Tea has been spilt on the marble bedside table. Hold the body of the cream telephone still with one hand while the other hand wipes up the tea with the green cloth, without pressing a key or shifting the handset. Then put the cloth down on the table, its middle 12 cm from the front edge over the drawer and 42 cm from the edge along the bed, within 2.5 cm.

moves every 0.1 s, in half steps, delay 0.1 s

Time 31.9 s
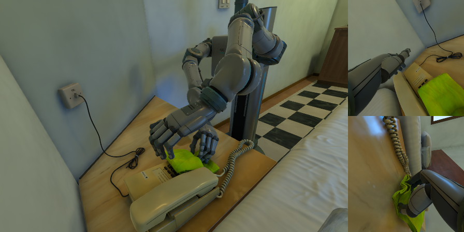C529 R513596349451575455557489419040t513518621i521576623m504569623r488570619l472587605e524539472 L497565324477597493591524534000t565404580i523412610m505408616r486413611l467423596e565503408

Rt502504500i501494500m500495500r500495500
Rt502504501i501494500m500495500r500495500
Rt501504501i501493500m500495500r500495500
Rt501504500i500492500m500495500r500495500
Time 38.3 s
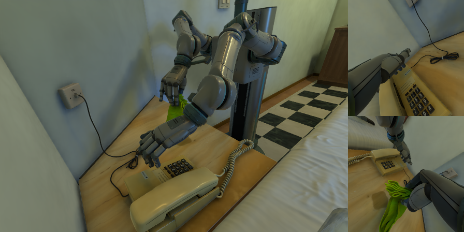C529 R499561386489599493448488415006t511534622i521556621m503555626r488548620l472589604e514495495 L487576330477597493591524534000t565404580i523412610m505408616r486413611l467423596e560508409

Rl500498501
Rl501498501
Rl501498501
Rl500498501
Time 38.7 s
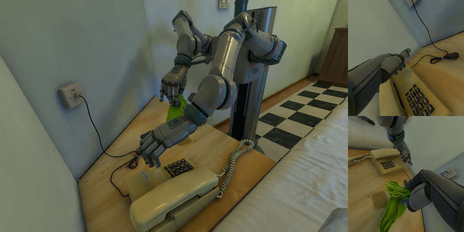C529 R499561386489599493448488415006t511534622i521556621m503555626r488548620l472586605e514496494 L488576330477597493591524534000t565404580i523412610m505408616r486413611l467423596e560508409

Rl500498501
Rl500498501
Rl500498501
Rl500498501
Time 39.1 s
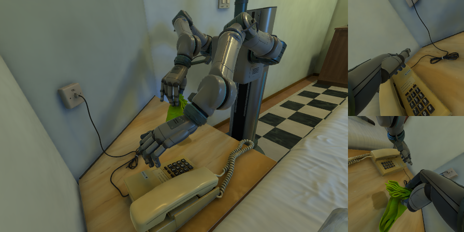C529 R499561386489599493448488415006t511534622i521556621m503555626r488548620l472584606e514496494 L488576330477597493591524534000t565404580i523412610m505408616r486413611l467423596e560508409

Rl500498501
Rl500498501
Rl500498501
Rl500497500
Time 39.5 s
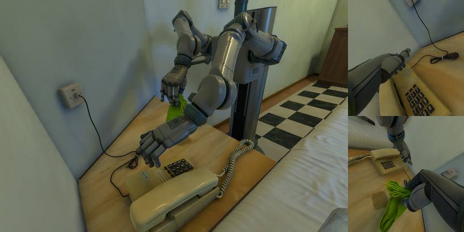C529 R499561386489599493448488415006t511534622i521555621m503555626r488548620l472581607e514496494 L488576330477597493591524534000t565404580i523412610m505408616r486413611l467423596e560508409

hold
hold
Rl501490501
Rl501489501
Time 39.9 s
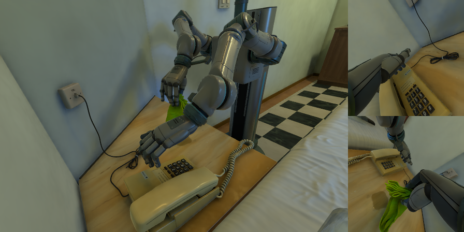C529 R499561386489599493448488415006t511534622i521555621m503555626r488548620l472578607e514496494 L488576330477597493591524534000t565404580i523412610m505408616r486413611l467423596e560508409

L500514500
Rl500495500 L498534501
Rl500497500 L498546501
Rt511544473l500497500 L498548501
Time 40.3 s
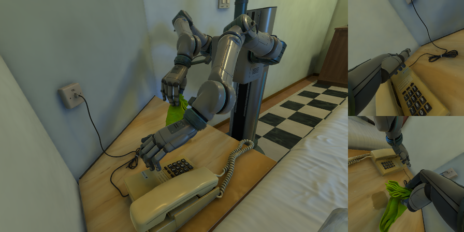C529 R499561386489599493448488415006t511534622i521556621m503555626r488548620l473567608e514496494 L487581330477597494591524534000t565404580i523412610m505408616r486413611l467423596e560510409

L501540502
L501530502
L501522502
Rl500499500 L500520500m500500501
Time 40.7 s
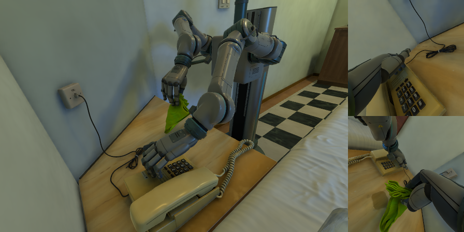C529 R499561386489599493448488415006t511535622i521556621m503555626r488548620l473565608e514496494 L487587330476597493591526534000t565404580i523412610m505407615r486413611l467423596e560513407

hold
hold
Rl500499500 Lm500500502
hold
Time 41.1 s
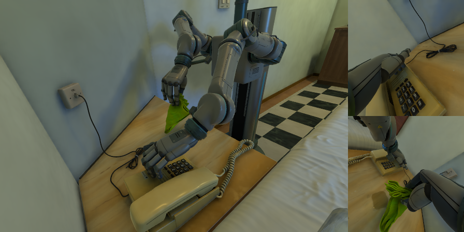C529 R499561386489599493448488415006t511535622i521556621m503555626r488548620l473564608e514496494 L487587330475596492590526534000t565404580i523412610m505407615r486413611l467423596e560513407

hold
Lm500500503
hold
hold
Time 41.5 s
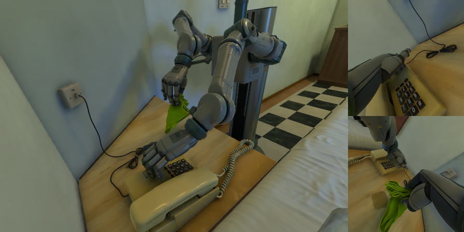C529 R499561386489599493448488415006t511535622i521556621m503555626r488548620l473563608e514496494 L487587330475596492590527534000t565404580i523412610m505408615r486413611l467423596e560513407

hold
R500522493 L500518500
R503544489 L500516500
R507568484500500500500e502524477 L500516500
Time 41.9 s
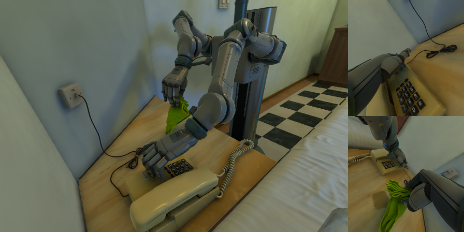C529 R499564385489599493448488415006t511535622i521556621m503555626r488548620l473563608e515496494 L487586330475596492590527534000t565404580i523412610m505408616r486413611l467423596e560513407

R508582483e504530472
R510586482e508534467
R509580480e509536466
R509568478498500501500e510536468 Lm500499501
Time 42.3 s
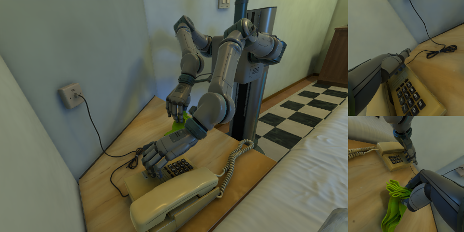C529 R501580382489599493449488415006t511535622i521556621m503555626r488548620l473563608e516502488 L487586330475596492590526534000t565404580i523412610m505408616r486413611l467423596e560513407

R508552479
R497540492
R488528503 Lm500499501
R478520502
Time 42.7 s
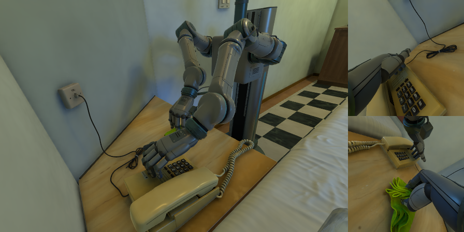C529 R502590380489599492449487415006t511535622i521556621m503555626r488548620l473563608e517508482 L487586330475596492590526534000t565404580i523412610m505408616r486413611l467423596e560513407

R475514490 Lm500499501
R483514473
R498514459
R519514459e511540476
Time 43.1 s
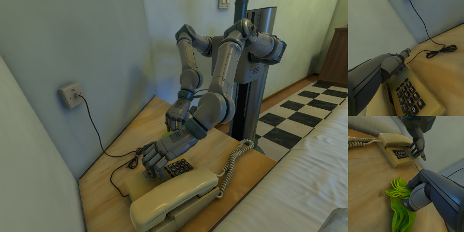C529 R499592377489599492448487415006t511535622i521556621m503555626r488548620l473563608e517512481 L487586330475596492590526534000t565404580i523412610m505407616r486413611l467423596e560513407

R536512468e508534483
R547510489e503512493
R549510510e496494505
R541506531e489474516 Le502502496
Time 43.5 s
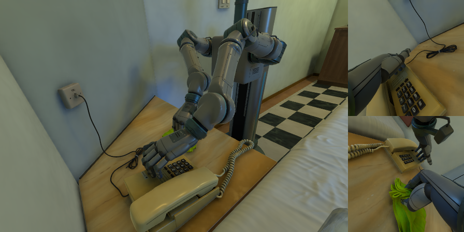C529 R507593372488599492449487415006t511535622i521556621m503555626r488548620l473563608e519518477 L487586330475596492590526534000t565404580i523412610m505408616r486413611l467423596e560513407

R527506547
R504504554
R480504555 Lm499498502
R458504545e468482539
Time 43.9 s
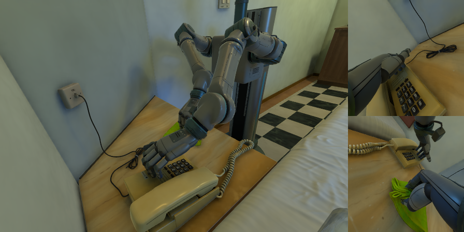C529 R511594383488599491449487415006t511535622i521556621m503555626r488548620l473563608e516511482 L487586330475596492590526534000t565404580i523412610m505407616r486413611l467423596e560512406

R442504532e466498533
R434506508e476512518
R434504485e485524502
R442504461e495540484
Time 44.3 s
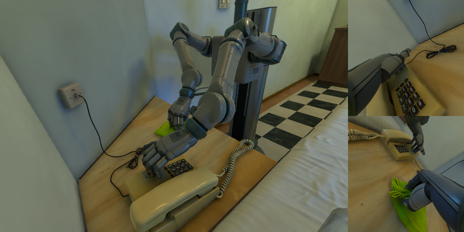C529 R499594388489599492449487415006t511535622i521556621m503555626r488548620l473563608e510509489 L487586330475596492590526534000t565404580i523412610m504407616r486413611l467423596e560513406

R459504446 Lm500499501
R482504433
R504504427 Lm501498501
R531504433499500498500
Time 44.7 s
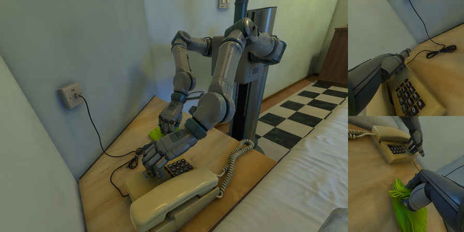C529 R492594376489599493448488415006t511535622i521556621m503555626r488548620l473563608e511519483 L487586330475596492590526534000t565404580i523412610m504408616r486413611l467423596e560513406

R549504446
R563504465e532514475 Lm500498501
R568504488e512500490
R565504513500500500500e499476506
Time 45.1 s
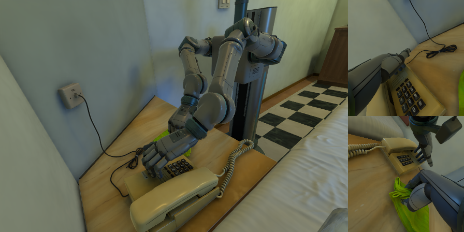C529 R503594367489599492448488415006t511535622i521556621m503555626r488548620l473563608e520526475 L487586330475596492590526534000t565404580i523412610m505407616r486413611l467423596e560512406

R556504536e490454518
R537504555e479446530
R516504563e474448538
R491504565e469458541
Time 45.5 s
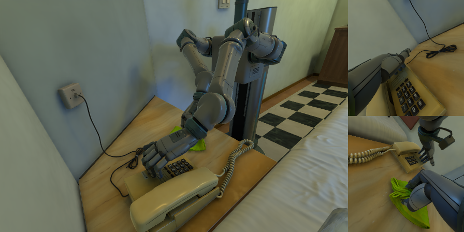C529 R514594376489599492449487415006t511535622i521556621m503555626r488548620l473563608e518517478 L487586330475596492590526534000t565404580i523412610m505407616r486413611l467423596e560513406

R470504561e467466545
R450504548e468480539 L500514500
R437504528e470498531
R432506505e476514518
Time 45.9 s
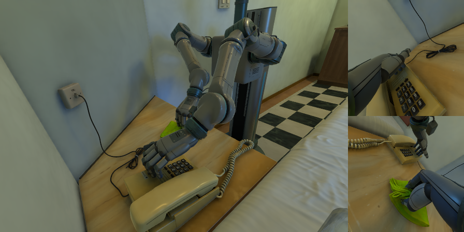C529 R507593387489599492449487415006t511535622i521556621m503555626r488548620l473563608e511510487 L487586330475597492590526534000t565404580i523412610m505407616r486413611l467423596e560513406

R434506482e488524500
R447504460e500536481 L500514500502500496500
R466504446e512544466
R491504437e525544461
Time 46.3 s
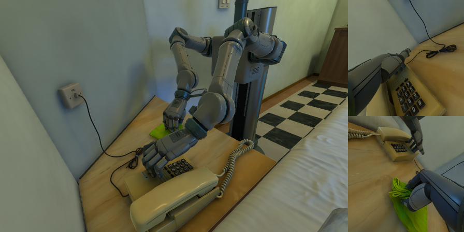C529 R495594383490599492449488415006t511535622i521556621m503555626r488548620l473563608e508515488 L487586330475597492590526534000t565404580i523412610m505407616r486413611l467423596e560512406

R513502438e533542455
R534502448i498476489 Lm500499501
R547504466
R555504489
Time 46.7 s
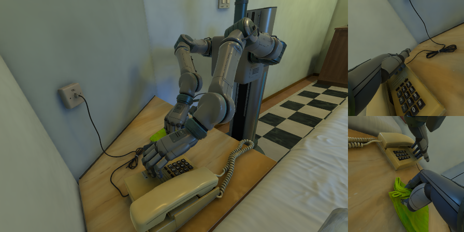C529 R499594371489599493449488415006t511535622i521556621m503555626r488548620l473563608e514523479 L487586330475596492590526534000t565404580i523412610m505407616r486413611l467423596e560512407

R551504510t511544472
R538504530e493464516 Lm500499502
R519504545e481462526
R498502553502502499500e476462534 Lm500500502
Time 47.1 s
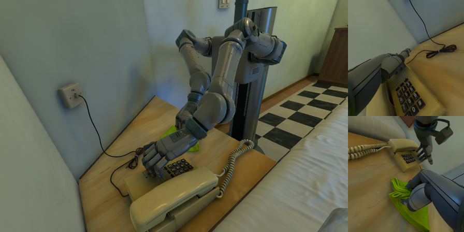C529 R509594375489599492449487415006t511535622i522556621m503555626r488548620l473563608e517518479 L487586330475596492590526534000t565404580i523412610m505407616r486413611l467423596e560512407

R482504558502506499500e476466537
R471504563502508499500
R466504566503510498500
R464504567505514497500 L500516500
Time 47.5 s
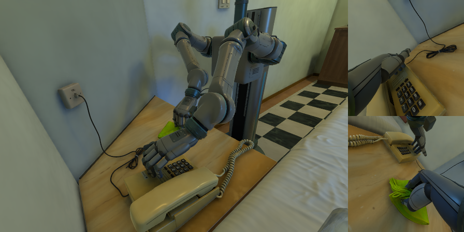C529 R505594388489599493445488417006t511535622i522556621m503555626r488548620l473563608e512510487 L487586330475596492590526534000t565404580i523412610m505407616r486413611l467423596e560512407

R468504565505514497500
R471504556503512498500 Lm500499501
R478504540502508499500
R487504520503504501500
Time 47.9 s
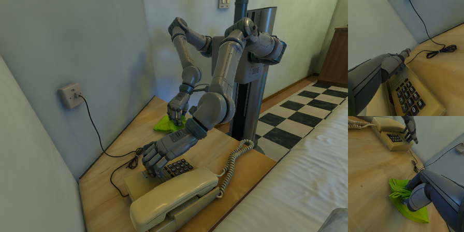C529 R500594402490599495438490422006t510535622i522555621m503555626r488548620l473563608e508503495 L487586330475596492590526534000t565404580i523412610m505407616r486413611l467423596e560512407

hold
hold
Lm500500501
R500504500
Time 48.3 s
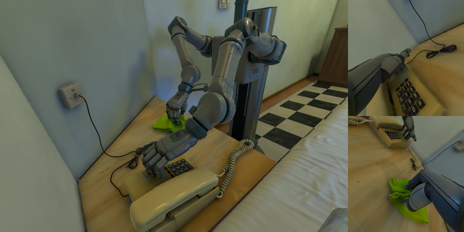C529 R499594403490599496437491423006t510535622i522555621m503555626r488548620l473563608e508502497 L487586330475596492590526534000t565404580i523412610m505407616r486413611l467423596e560512407

R507504503
R514504508
R517504508
R514502508
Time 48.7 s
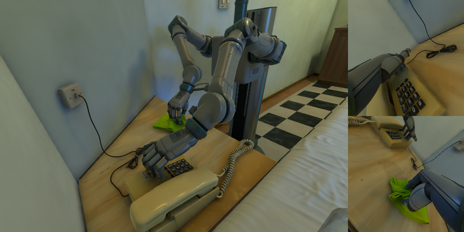C529 R501594405490599496437491423006t510535622i522555621m503555626r488548620l473563608e508501497 L487586330475596492590526534000t565404580i523412610m505407616r486413611l467423596e560512407

R508504505
R503504501
hold
Lm501500500
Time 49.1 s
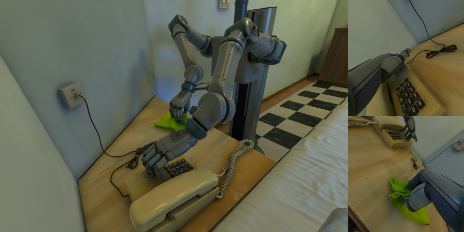C529 R502594406490599496437491423006t510535622i522555621m503555626r488548620l473563608e509500497 L487586330475596492590526534000t565404580i523412610m505407616r486413611l467423596e560512407

Rt511544474 L500512500
R499502498t509531484i498487495m502490494r499508501l500504500 L500498500
R499500498t505503497i499508501m501511499r499518502l499512500 L500478500m500500501
R499498498t505481501i500523502m501520498r499528500l500514500 L503454501
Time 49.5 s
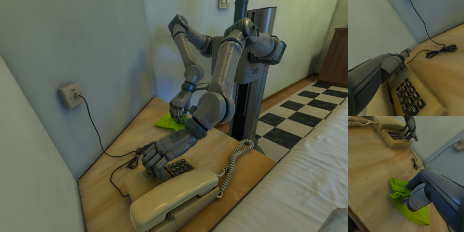C529 R502594406490599497437491423006t510535622i521556621m503557626r487551620l473565608e509500497 L487586330476597493591525534000t565404580i523412610m505407616r486413611l467423596e560512407

R500496500t505477501i500523501m501523497r500525499l500515499 L509438504
R500494500t504476500i500521500m501519497r502519498 L524436504
R500494500t501490499i500508499m500508498r501510498 L536442505
R500494500t499499499i500501500r501503499 L548446508
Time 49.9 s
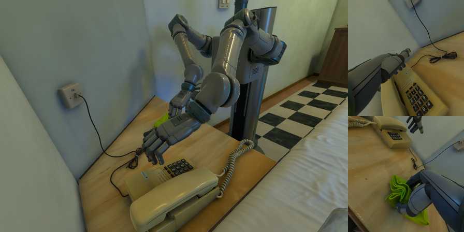C529 R502593406490599497437491423053t516513622i521582623m504581623r488580620l472581606e509499497 L491573331476597493591525534000t565404580i523412610m505407616r486413611l467423596e561506410

R500490500m500498500 L553452509
R500478500 L546464509
R500462500i500499500 L532476506
R500444500 L515488502
